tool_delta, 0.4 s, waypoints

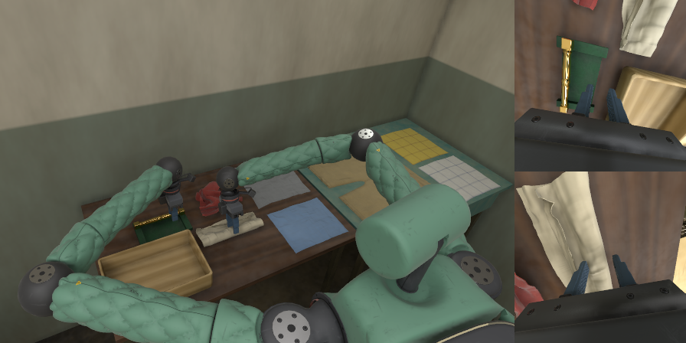R -17 1031 961, 12 97 -22, 47 -25 -85, 44. L -237 961 943, 0 100 0, 48 0 -88, 26. Camera 1073, 5 62 79, 100 -7 0

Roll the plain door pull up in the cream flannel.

R500497521502500500485 L500500500
